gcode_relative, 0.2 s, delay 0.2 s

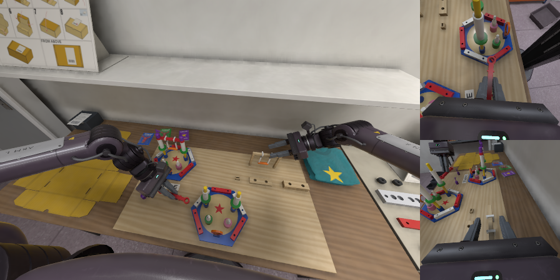R 564 -198 136, 0 84 -54, 100 0 0, 42. L 321 183 108, -11 -51 -85, -98 20 0, 11. Base. Camera 134 13 620, 68 11 -73, 16 -99 0

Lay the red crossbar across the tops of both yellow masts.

T2 G91 G1 X19.5 Y-29.6 Z25.1 A-0.3 B-0.2 C2.6 S0.3
